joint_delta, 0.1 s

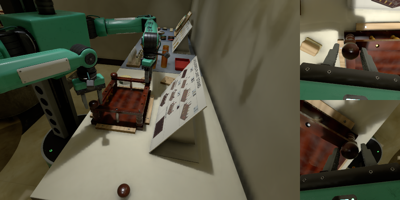R joints 97 54 -94 128 -86 89 -73, 444 -212 110, 0 1 -100, -54 -84 -1, 50. L joints 96 33 -94 103 95 -88 73, 566 113 110, 0 0 -100, 7 -100 0, 50. Torso joints 535. Base. Camera 844 -609 514, -28 76 -58, 93 37 5

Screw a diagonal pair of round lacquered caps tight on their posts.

R497498502499498503225500 L506499491501503507778500 T502 B500500500
